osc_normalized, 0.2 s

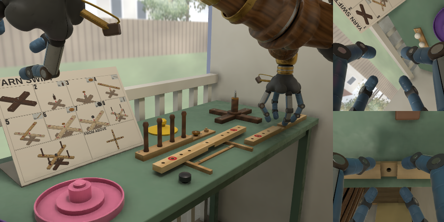R 330 -521 50, 0 1 -100, -79 -61 -1, 73, tips 0 -46 179, 46 0 179, 0 47 179, -46 0 179. L 503 420 357, 81 0 -58, -57 -14 -81, 70, tips 0 45 179, 45 0 179, 0 -45 179, -45 0 179. Base. Camera -20 666 382, 60 -76 -25, -79 -62 0

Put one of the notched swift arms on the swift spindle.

[0.002, 0.000, -0.139, 0.000, 0.000, 0.000, 0.26, 0.000, 0.000, 0.000, 0.000, 0.000, 0.000, 0.000, 0.000, 0.000, 0.000, 0.000, 0.000, 0.001, -0.003, 0.001, 0.000, 0.000, 0.000, 0.29, 0.000, 0.000, 0.000, 0.000, 0.000, 0.000, 0.000, 0.000, 0.000, 0.000, 0.000, 0.000, 0.000, 0.000, 0.000]
